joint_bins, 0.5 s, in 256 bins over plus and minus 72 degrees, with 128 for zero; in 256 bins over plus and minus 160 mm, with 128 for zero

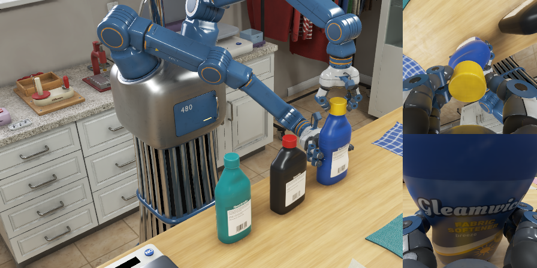R joints -32 118 3 32 46 -66 47, 632 180 993, 98 -15 -12, -15 -99 0, 95, tips 0 -59 116, 15 57 118, -15 59 118. L joints -10 63 -21 52 -2 66 63, 638 177 1161, 0 0 -100, -47 -88 0, 40, tips 0 31 115, 15 -32 117, -15 -31 117. Torso joints 408. Camera 1395 -824 1765, -72 49 -49, 60 80 -7

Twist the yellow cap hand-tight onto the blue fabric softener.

128 128 128 128 128 128 128 179 128 128 128 128 128 128 128 128 128 136 126 147 128 109 129 33 55 128 128 128 128 128 128 128 128 128 128
